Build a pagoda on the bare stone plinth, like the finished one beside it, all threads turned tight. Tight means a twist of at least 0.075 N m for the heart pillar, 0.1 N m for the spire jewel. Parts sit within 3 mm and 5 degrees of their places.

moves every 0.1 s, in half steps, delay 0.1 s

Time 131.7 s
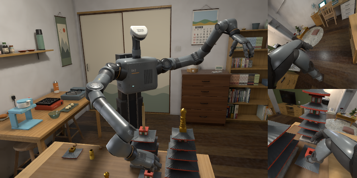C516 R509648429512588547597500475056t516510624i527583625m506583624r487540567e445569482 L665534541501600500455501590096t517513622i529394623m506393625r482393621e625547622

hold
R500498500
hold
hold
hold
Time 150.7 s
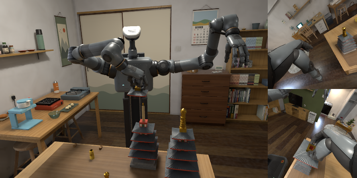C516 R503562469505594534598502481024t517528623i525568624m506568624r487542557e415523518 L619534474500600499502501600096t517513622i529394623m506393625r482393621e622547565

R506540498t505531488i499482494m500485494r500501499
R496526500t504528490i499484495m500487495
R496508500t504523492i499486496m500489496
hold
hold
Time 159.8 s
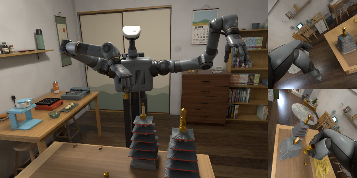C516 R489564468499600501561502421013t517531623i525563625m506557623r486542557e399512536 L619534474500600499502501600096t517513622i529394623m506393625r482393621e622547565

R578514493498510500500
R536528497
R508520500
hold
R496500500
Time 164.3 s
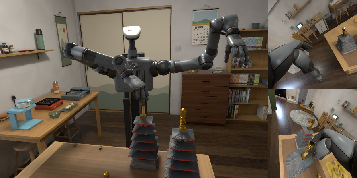C516 R507578467518598508555497417009t516532623i525564625m506551621r486543557e406517526 L619534474500600499502501600096t517513622i529394623m506393625r482393621e622547564

Rt504508498i499487496m500503501
R498500498t503507499i499488497m500503502
Ri499489497m500502501
Rt502510498
R500498500t502509497i499491497m500501500
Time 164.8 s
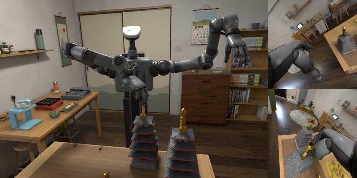C516 R506578466518598508555497417013t517529624i525562625m506555623r486543557e406517526 L619534474500600499502501600096t517513622i529394623m506393625r482393621e622547565

Rt502508498i499492498m500502501
R500516500t501506498i499493498r500499501
R500546500t501509498i499492498m500501500
R500558500t502511497i499491497m500499499
R500548500t502512497i499490497m500498499r500500499
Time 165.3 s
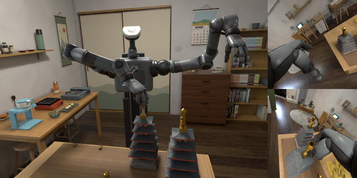C516 R506582466517598508555497417014t517529624i525562625m506557623r486542557e406518525 L619534474500600499502501600096t517513622i529394623m506393625r482393621e622547565

R502532502t503514497
Rt504515496i499489496m500498499
R502502502t504514496
Rt504512497i499490497
Rt504511497m500501501
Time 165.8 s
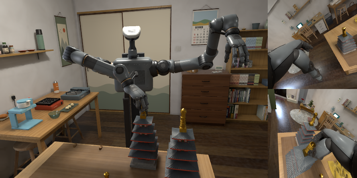C516 R506590466517598508555497417012t516530623i525562625m506555622r486542556e406522524 L619534474500600499502501600096t517513622i529394623m506393625r482393621e622547564

hold
hold
R502508502t504510498i499490497
R502518502
R502516502i499491497
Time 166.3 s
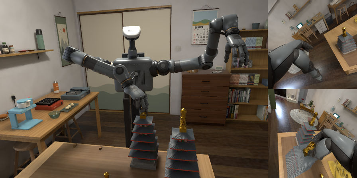C516 R506591466517598508555497417013t516530624i525562625m506555623r486542556e406522523 L619534474500600499502501600096t517513622i529394623m506393625r482393621e622547565

Rt503509498m500501500
hold
Rt503508498
Rt503509498
Rt503510497
Rt503512497i499490497m500499500
hold
Rt503510498i499492498
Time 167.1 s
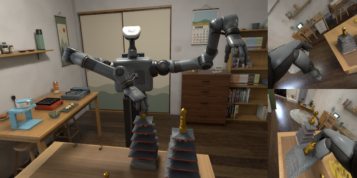C516 R506592466518598508555497417013t516530624i525562625m506556623r486542556e406523523 L619534474500600499502501600096t517513622i529394623m506393625r482393621e622547565

Rt501503499i500497499
Rt500499500i500501500m500501500
Rt500498500i500501500m500503500
Rt501498500i500502500m500503500
Rt501498500i500502500m500504500
Rt501495500i501506500m500508501r500499502
Rt500493500i501508499m500512501r500499505
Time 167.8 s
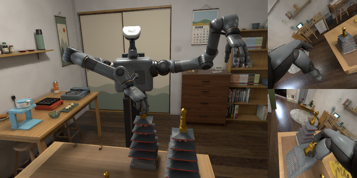C516 R507593466517598508555497417019t516527624i525565625m506559623r486542556e406523523 L619534474500600499502501600096t517513622i529394623m506393625r482393621e622547565

Rt500495500m500510501r500499505
Rt500498500i500503500m500506501r500499506
Rr500499505
R500500500
Rr500500502
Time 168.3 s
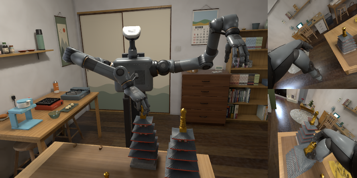C516 R506593466517598508555497417035t517521624i526573625m506571624r487540564e406523523 L619534474500600499502501600096t517513622i529394623m506393625r482393621e622547565

hold
Rr500500501
hold
Rm500502500
R500494500
R500488500t500499500i500501499m500502500e504488504
R500482500
R500474500
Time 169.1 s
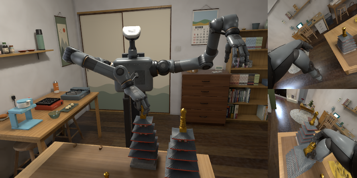C516 R506591466518598508555497417036t517521624i526573625m506573624r487540567e406522523 L619534474500600499502501600096t517513622i529394623m506393625r482393621e622547565

R500452500i500501500
R496438498500498500500t500498500i500502500m500501500
R478464487498492502500
R459506473496484504500
R441550460496480506500e480526499
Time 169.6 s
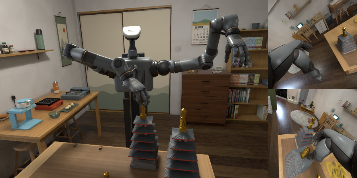C516 R505581465517598508557497418040t516519624i526575624m506575625r487540567e405519526 L619534475500600499502501600096t517513622i529394623m506393625r482393621e622547565

R436580456496476506500e484536491
R436594456496476506500
R438596456496476506500
R437594458496476506500
R437594458494476506500
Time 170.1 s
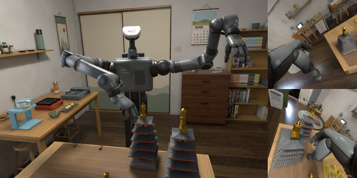C516 R488601454510599507573497432040t516519624i526575624m506575625r487540567e400530524 L619534474500600499502501600096t517513622i529394623m506393625r482393621e622547565

R435594458494476506500e499562484
R436594456494476506500
R438592456494476506500
R435596458494476508500
R437596460494476508500
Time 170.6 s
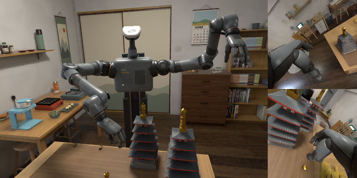C516 R470627443504600504587499450040t516519624i526575624m506575625r487540567e400549520 L619534474500600499502501600096t517513622i529394623m506393625r482393621e622547565

R445594464494478506500e535572481
R465582477496486504500
R486562490
R498532498
R500510500
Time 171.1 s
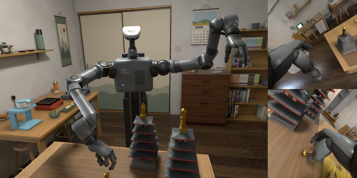C516 R459649435499600502593501464040t516518624i526575624m506575625r487540567e407566516 L619534474500600499502501600096t517513622i529394623m506393625r482393621e622547565

hold
R500500500500500500500
hold
hold
hold
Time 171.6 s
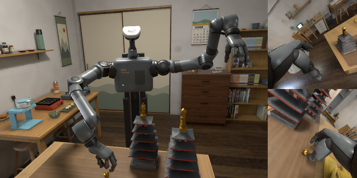C516 R459651435499600501593501464040t516518624i526575624m506575625r487540567e408567516 L619534474500600499502501600096t517513622i529394623m506393625r482393621e622547565

hold
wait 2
R494522502t500502500i500498500m500498500
R492544504t501506499i500499500
R494554504t502518497i499493499m500492498r500500498
R498546500498500498500t500504500i500497500m500496500r500500501
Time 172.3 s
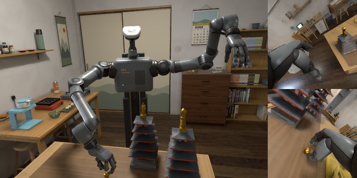C516 R458655436499600501593502464038t517519624i526574624m506574625r487540567e409570516 L619534474500600499502501600096t517513622i529394623m506393625r482393621e622547565

R500528500t499504501i499493501m500492501r500500501
Rt499497501m500499501r500500501
R500500500t501515496i499493498m500493497r500500498
Rt503531488i499486495m500486493r500500497
Rt505536484i499482494m500483493r500500497
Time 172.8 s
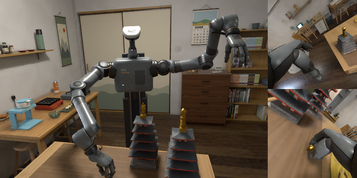C516 R458663436500600501593500464020t517530623i525566625m506565624r487540566e411575517 L619534474500600499502501600096t517513622i529394623m506393625r482393621e622547565

Rt504530487i499483494m500485494r500500497
Rt503522492i499487496m500488496r500500497
R500494500m500489496r500500497
R500466500r500500497e486470500
R502432502500498500500r500500497
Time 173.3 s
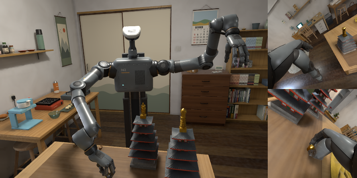C516 R458663436500600501593500464017t516532623i525566624m506564624r487540562e411574517 L619534474500600499502501600096t517513622i529394623m506393625r482393621e622547565

R512404508500494500500t504524491i499486496m500488495
R521390517500488500500t504528488i499484495m500486494r500501498
R531382523500482500500t505531486i499483494m500484493e480436501
R539380527502478500500t505533485i499482494r500501499e488434502
R543380530502478500500r500501499e494442500
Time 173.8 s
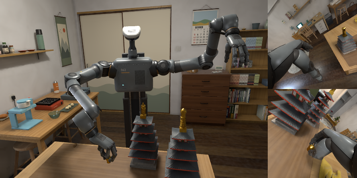C516 R461641438500600500595500470016t516532623i525566624m506564624r487541558e403559518 L619534474500600499502501600096t517513622i529394623m506393625r482393621e622547565

R545380530502476500500t505532485r500501499e500446502
R543380530500476500500
R543378530500476500500
R543380530502476500500
R543380528502476500500e522454497
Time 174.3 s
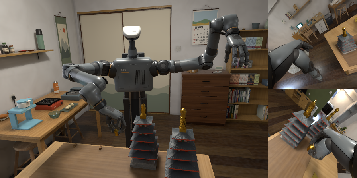C516 R474605446499600500600501493016t516533622i525566624m506564624r486542557e403545518 L619534474500600499502501600096t517513622i529394623m506393625r482393621e622547565

R545380528502478500500t505530486r500501500e528452495
R549382532502478500500e532456493
R561400542500474500500e536464491
R576422553500474500500e540472489
R592456561502474500500e544480488
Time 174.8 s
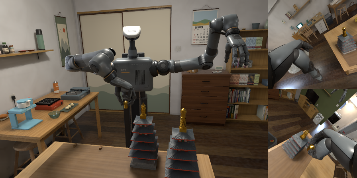C516 R487574455499600500599501515016t517533622i525566624m506564624r486543556e410533516 L619534474500600499502501600096t517513622i529394623m506393625r482393621e622547565

R594486563502478500500e542486487
R566514544500486500500
R533526521500492498500
R508520506
R498508502
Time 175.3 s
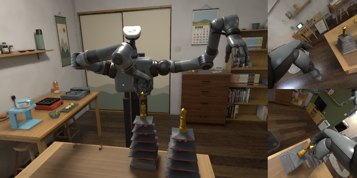C516 R506570467499600500595501531016t517533622i525566624m506564624r486543557e419531513 L619534474500600499502501600096t517513622i529394623m506393625r482393621e622547565

hold
hold
hold
hold
hold
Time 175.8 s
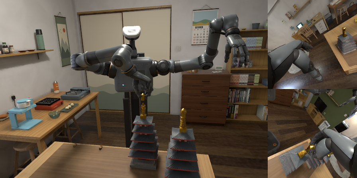C516 R507572467500600501595500532016t517533622i525566624m506564624r486543557e419532513 L619534474500600499502501600096t517513622i529394623m506393625r482393621e622547565

hold
hold
hold
hold
hold
R500506498
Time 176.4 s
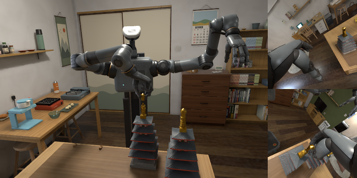C516 R507572467500600501595500532016t517533622i525566624m506564624r486543557e419532513 L619534474500600499502501600096t517513622i529394623m506393625r482393621e622547565

R500514496
hold
hold
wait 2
R500500500
R500500500t505529487i499483494
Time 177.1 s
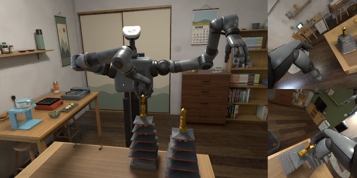C516 R507574467500600501595500532016t517533622i525566624m506564624r486543557e419533513 L619534474500600499502501600096t517513622i529394623m506393625r482393621e622547565

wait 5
R500498502
hold
hold
hold
R498504500
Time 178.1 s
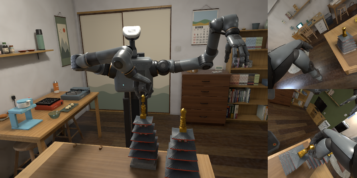C516 R507574467500600501595500532016t517533623i525566624m506564624r486543557e419533513 L619534474500600499502501600096t517513622i529394623m506393625r482393621e622547565

R498510500500500498500
R500512500
R500510500
R500506500
hold
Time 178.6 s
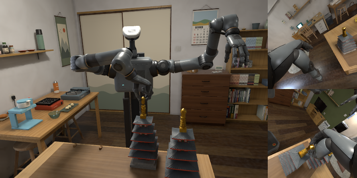C516 R507577467501600501595499532016t517533623i525566624m506564624r486543557e418534513 L619534474500600499502501600096t517513622i529394623m506393625r482393621e622547565

hold
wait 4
R498504500
R498508500498500498500
R498506500
hold
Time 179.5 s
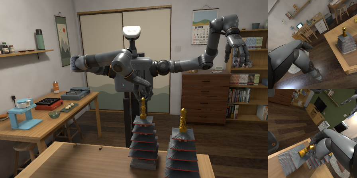C516 R507578467502600500595498532016t517533623i525566624m506564624r486543557e418535513 L619534474500600499502501600096t517513622i529394623m506393625r482393621e622547565

R500500500
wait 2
R502498502500506504500
R504498504500516506500
R504498504500538504500e477472517
R504498504500560502500
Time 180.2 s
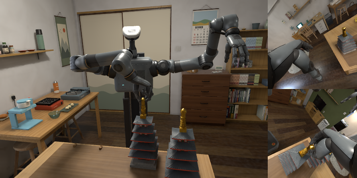C516 R507578467500600500596500529016t517533623i525566624m506564624r486543557e417534513 L619534474500600499502501600096t517513622i529394623m506393625r482393621e622547565

R502498504498578500500
R504498504498590500500e474424545
R504498502498592500500
R504498502498588500500e509422540
R506498502498586498500
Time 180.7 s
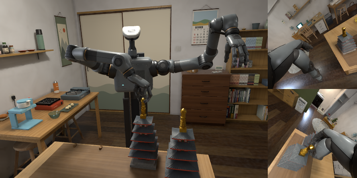C516 R507578467498600500590502457016t517532623i525566624m506563624r486543557e410518523 L618534474500600499502501600096t517513622i529394623m506393625r482393621e622547565

R504498500498586500500
R504500500498590500500e548456510
R504500498496596500500
R504498496496600502500e580466499
R504498496498602502500
